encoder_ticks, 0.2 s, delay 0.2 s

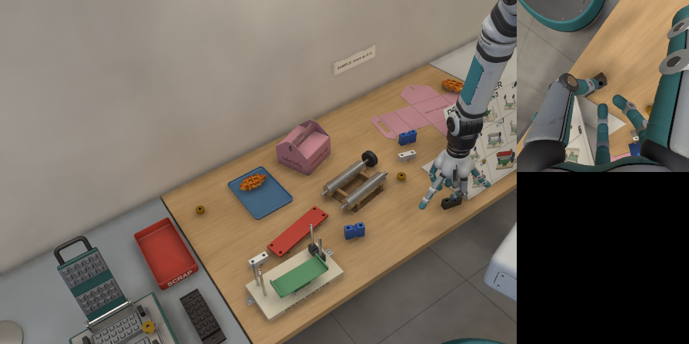R joints 35 58 112 3 10 -11, 411 -245 841, 0 1 -100, 89 -46 0, 33, tips 0 -25 147, 112 -37 129, 14 20 146, -15 20 147, -105 -34 136. Torso joints 865. Base. Camera 85 705 1846, 57 -45 -69, -71 -70 -13
2450,2711,3323,2085,2159,1922,33,0,-25,147,112,-37,129,14,20,146,-15,20,147,-105,-34,136,865,0,0,2048

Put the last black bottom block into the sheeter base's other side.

2468,2722,3309,2053,2162,1942,33,0,-24,146,112,-36,130,15,20,146,-15,20,147,-109,-36,131,866,0,0,2048
